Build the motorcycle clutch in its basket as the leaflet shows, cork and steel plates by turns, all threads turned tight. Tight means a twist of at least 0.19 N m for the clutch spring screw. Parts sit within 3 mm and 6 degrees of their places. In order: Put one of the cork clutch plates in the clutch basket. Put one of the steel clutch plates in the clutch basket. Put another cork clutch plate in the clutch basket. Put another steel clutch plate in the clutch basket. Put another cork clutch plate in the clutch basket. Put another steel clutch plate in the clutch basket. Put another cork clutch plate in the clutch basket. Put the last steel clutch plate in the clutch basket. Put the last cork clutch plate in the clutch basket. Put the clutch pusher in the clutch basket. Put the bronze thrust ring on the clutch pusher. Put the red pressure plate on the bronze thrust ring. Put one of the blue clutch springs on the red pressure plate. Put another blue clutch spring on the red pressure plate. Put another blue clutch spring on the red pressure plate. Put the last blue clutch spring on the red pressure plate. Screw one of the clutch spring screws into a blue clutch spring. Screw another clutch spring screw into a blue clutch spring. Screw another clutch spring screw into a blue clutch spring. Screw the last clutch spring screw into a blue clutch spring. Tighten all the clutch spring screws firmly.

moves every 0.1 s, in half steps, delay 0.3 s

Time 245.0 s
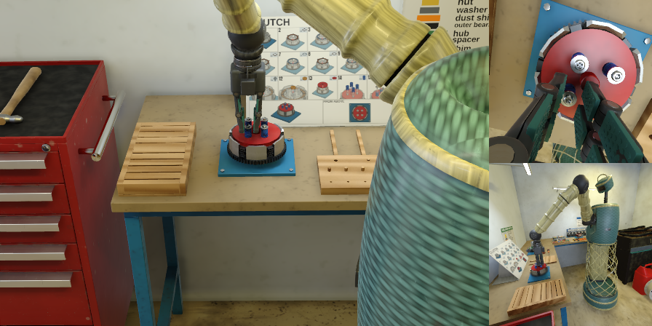C532 R496694612500600499600500500022e486554523

R490500492e492502491
R490498473e492494480
R491496457e492484472
R494496448e494478468
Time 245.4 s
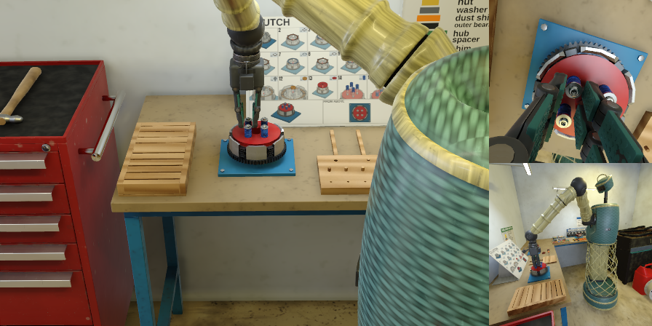C532 R495694618500600499600500500021e486558527

R494498443e496478469
R497498453e498480474
R501498465e499484483
R506498483e504490495
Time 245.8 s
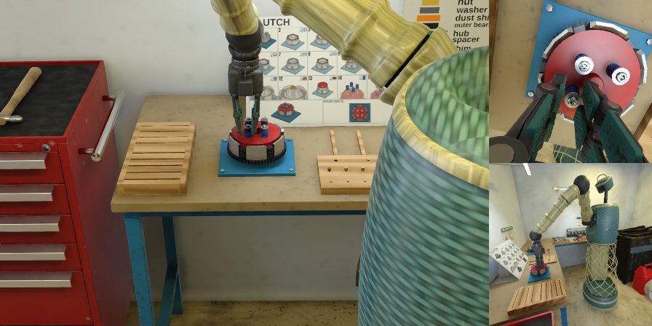C532 R495694610500600500600500499022e484556522

R509498503e506498508
R511500523e506508519
R506500540e506514527
R505500548e506520532
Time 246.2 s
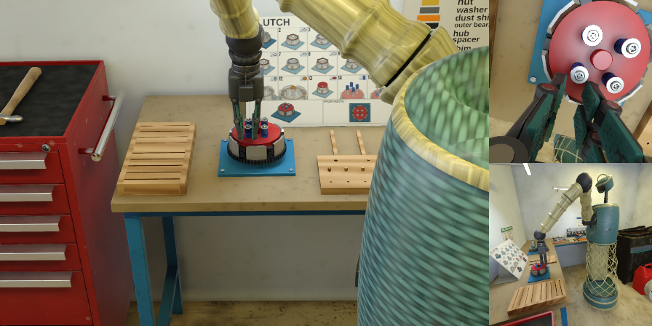C532 R495694604500600500600500500021e484552518

R506500552e506522532
R502500545e506520527
R499500534e502516520
R493498515e496510505
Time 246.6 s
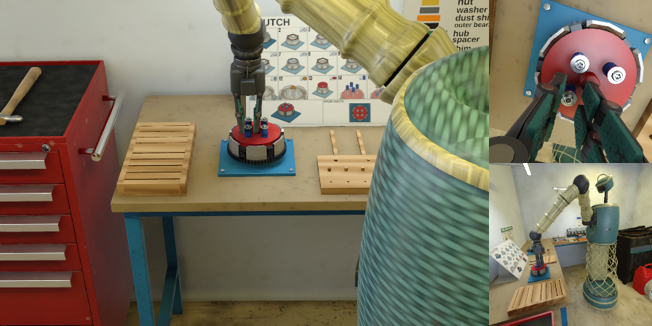C532 R496694612500600499600500500022e485555523

R488498492e492502491
R488498473e492494480
R491498457e492486472
R494498448e494480468
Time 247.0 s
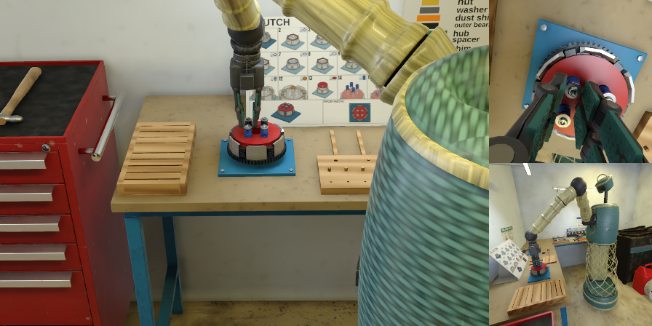C532 R495694618500600499600500500021e486558527

R495498444e496478469
R499498451e498480474
R501498465e501482484
R503498478e503488492
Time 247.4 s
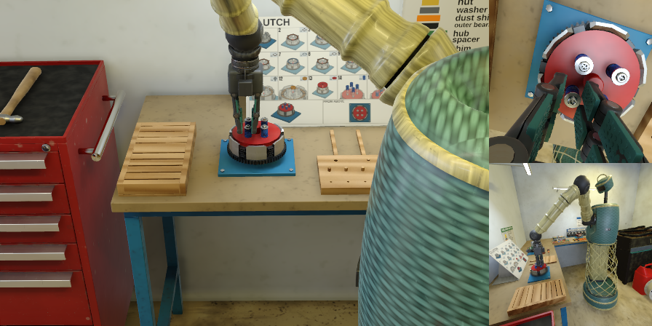C532 R495694610500600500600500499022e484556522

Re503494499
hold
hold
hold
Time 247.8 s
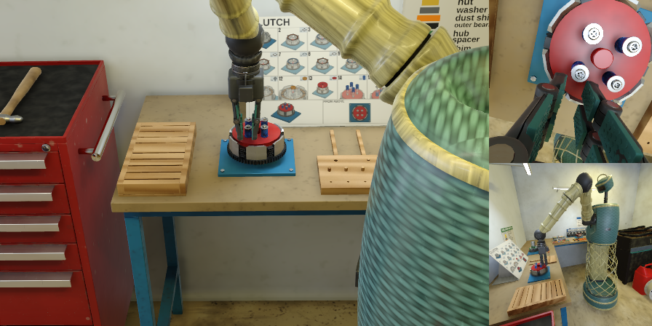C532 R495694603500600500600500500021e484552517

hold
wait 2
R501500517
R500500532
R501500534
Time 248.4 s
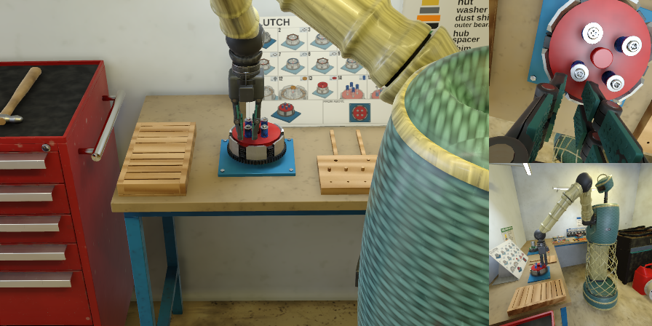C532 R495694603500600500600500500021e484552518

R501502530500492500500
R501500517500452500500e521492526
R501498504499420502500e537474529
R503498499499442502500
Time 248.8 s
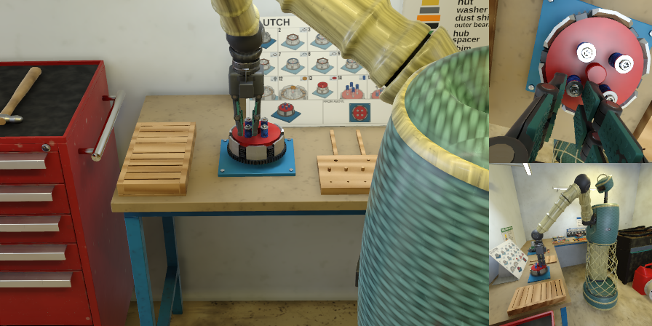C532 R495694608500600500600500499021e485554521

R501498498502478501500
hold
hold
R501498498500502500479
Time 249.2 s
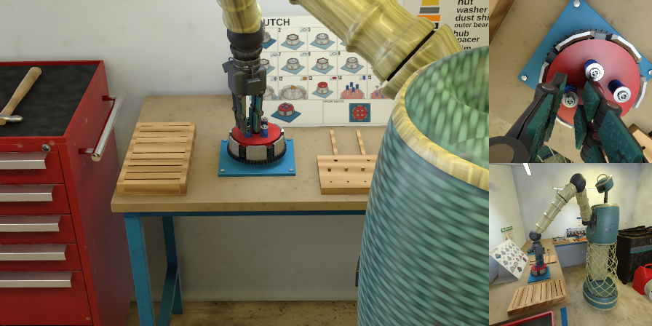C532 R495694611500600499592501539021e491551527

hold
hold
hold
R500500500500504500500
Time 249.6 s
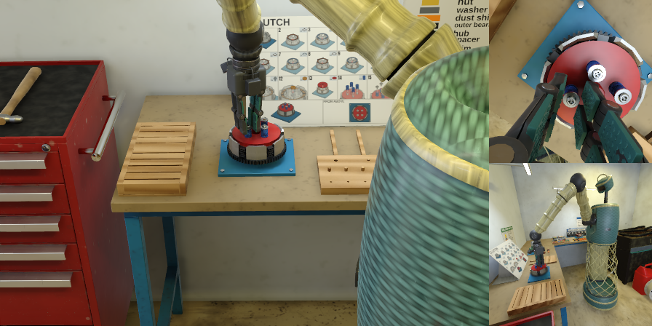C532 R495694611500600500591500541021e491551527

R500500500500530500500
R500500500500560500500
R498500499500572500500e462532475
R498498499501574498500
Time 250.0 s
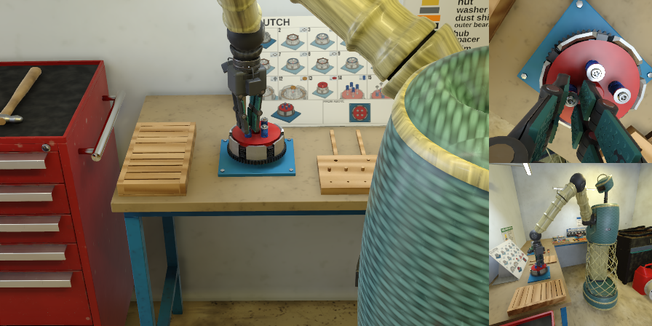C532 R495694611500600500592500540014e491551527

R498498499501576498500
R498498499501572498500e468532477
R500498500500544500500
hold
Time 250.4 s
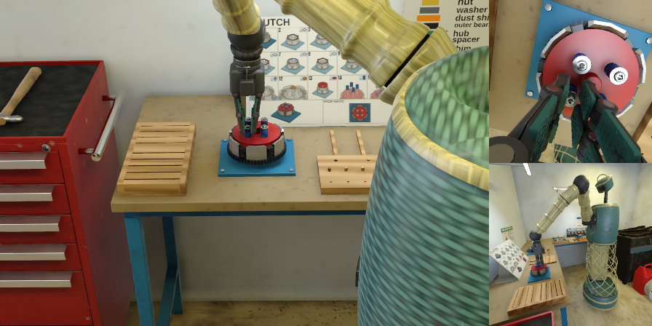C532 R495694611499600499600500492014e484556522

hold
R498498499500502500510
R498498499500500500508
hold
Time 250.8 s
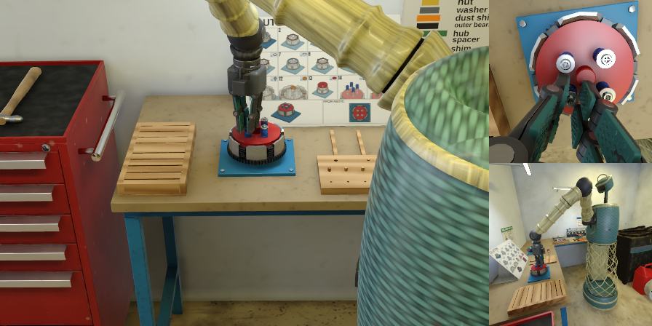C532 R495694611500600499591500459014e480560519

hold
R501498498
R501492498500492500500
R502486501500482500500
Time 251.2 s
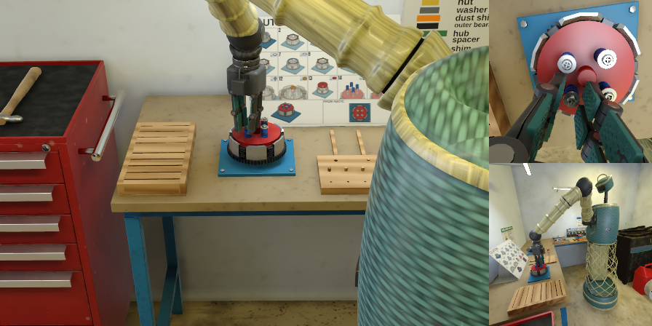C532 R495694611500600499591500459022e480560519

R505482504502472501500e510484501
R508484507502466501500
R515490513500464500500
R523496520500462500500
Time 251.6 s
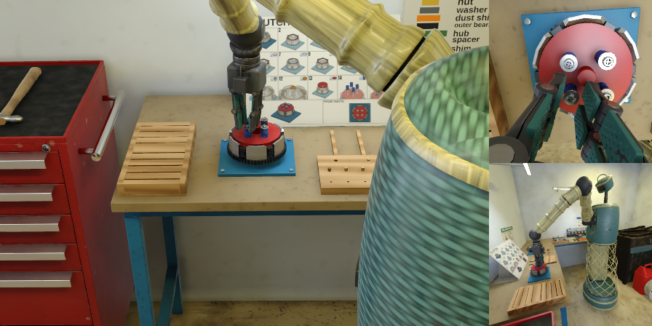C532 R495692611500600499595500468022e481558520

R526500523500462500500
R526498523500464500500
R525498521500464500500e528490530
R523500520500462500500e528492530
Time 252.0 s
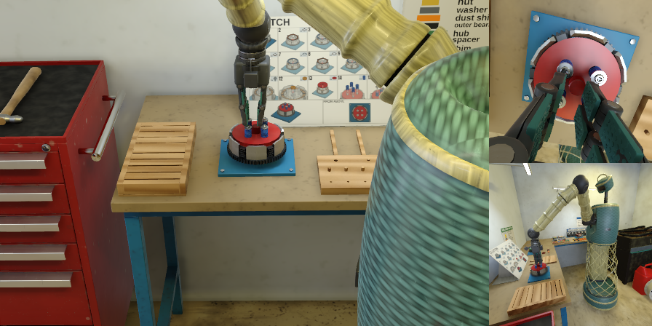C532 R499691615500600500600500496022e486555524

R518506516502464501500e527494528
R511514510502470501500
R505516504500476500500
R503512499500484500500
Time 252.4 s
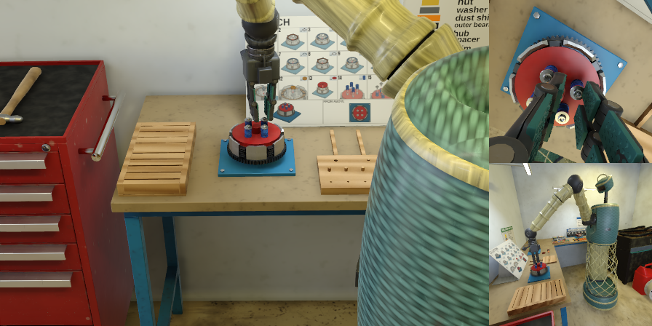C532 R504691620500600500597500524022e493552531

R501506498500492500500
hold
hold
R499500497500500500478
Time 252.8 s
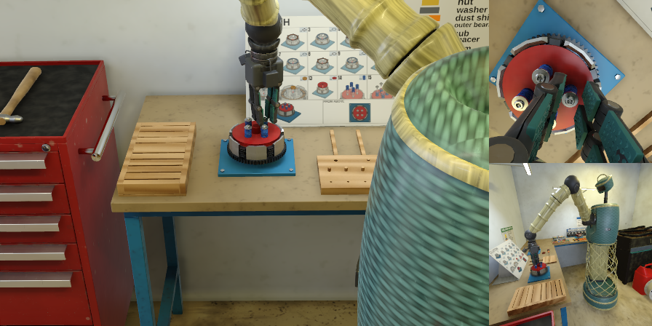C532 R505694621500600500592501540022e497552535

hold
hold
hold
R500498500500504500500
R500498500500530500500
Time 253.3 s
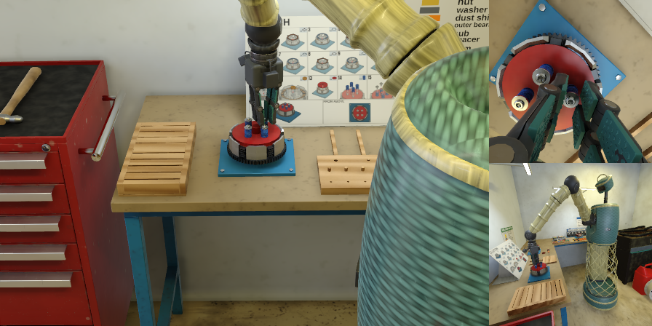C532 R505695621500600499592501540015e497552536

R500498500500560500500e468522481
R500498500500572500500
R498498499501574498500
R500498500501576498500e458534473
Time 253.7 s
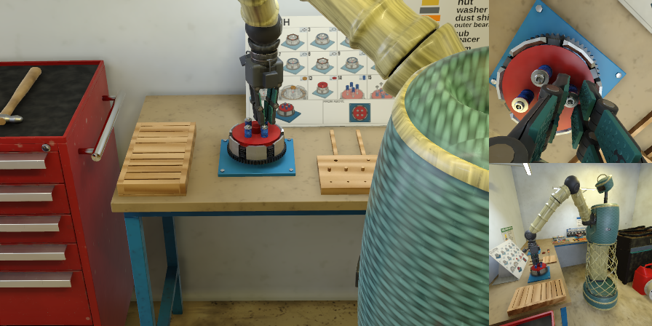C532 R505695621499600499595501531014e496553535

R500498500501570498500
R498498499500542500500
R499498502502516501500
hold
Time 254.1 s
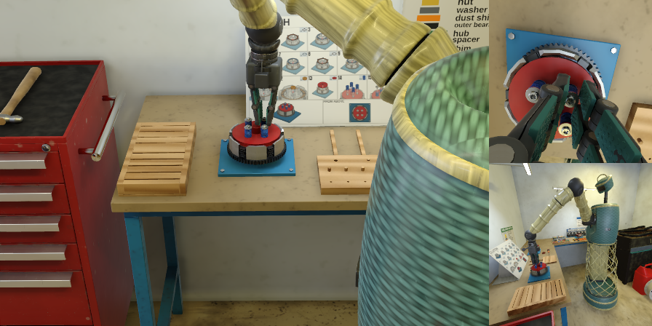C532 R505695621499600499597501477014e488559530

hold
R497498501500500500510
R497498501500500500507
hold
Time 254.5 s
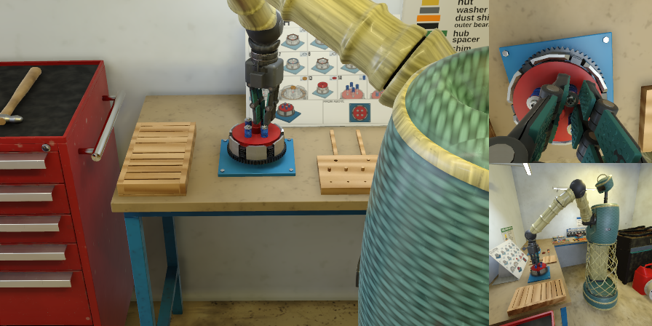C532 R505695621499600500591501458014e485561529

R501500498
R501494498500494500500
R501488498500486500500
R501484496500476500500e506484496
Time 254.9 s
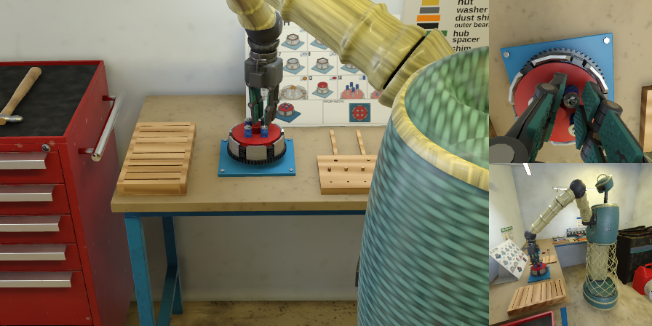C532 R505694621499600500591500458021e485562529

R501482492500468500500
R501484485502464501500
R501492479502464501500
R502498475500464500500
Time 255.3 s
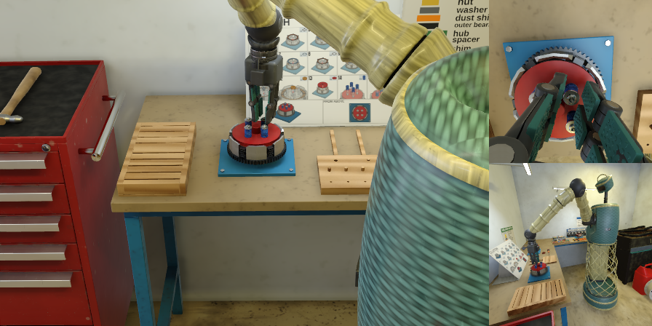C532 R505693621499600500595500468021e486559529

R500498475500462500500e511478493
R500500475500462500500e511478493
R500498475500464500500
R501502477500464500500
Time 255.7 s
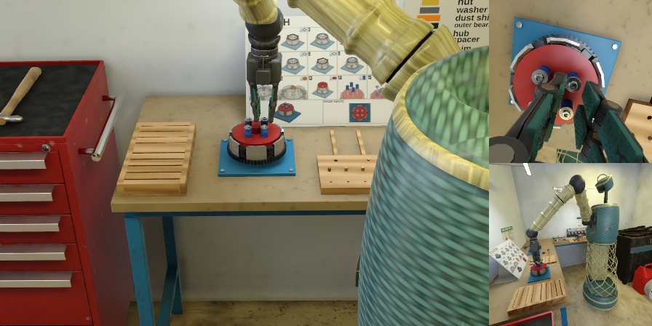C532 R505691617499600500600501495021e490553528

R499510485500466500500
R501514492500472500500
R499518496500480500500
R501512498500488500500
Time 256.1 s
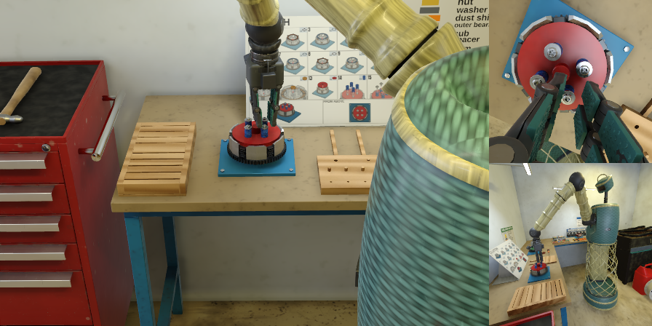C532 R505691612499600500597501524021e494548528

hold
hold
R499498497500500500478
hold
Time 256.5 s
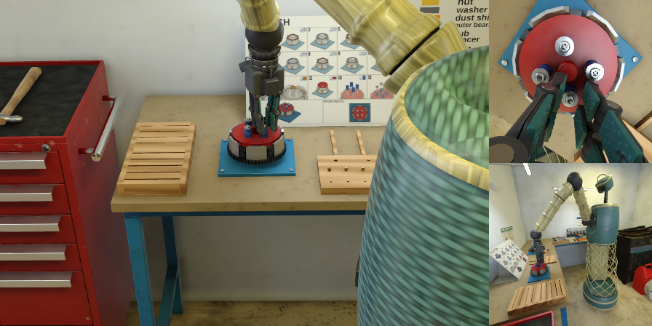C532 R505694611499600500592501539021e496547530

hold
hold
R502500501500504500500
R502500501500530500500e477516486
